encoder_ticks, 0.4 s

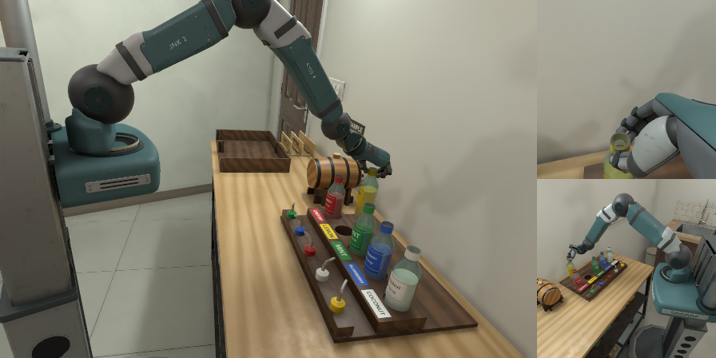R joints 15 49 92 -13 53, 757 -154 213, 52 36 -78, 57 -82 0, 21, tips 15 28 124, 24 64 125, 6 64 125. Torso joints 781. Base. Camera -22 -701 540, 53 75 -39, 83 -55 8
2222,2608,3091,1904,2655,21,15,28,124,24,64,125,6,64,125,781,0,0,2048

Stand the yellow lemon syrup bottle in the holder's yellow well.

2264,2510,3283,1814,2656,6,17,45,119,23,56,123,6,56,122,781,0,0,2048
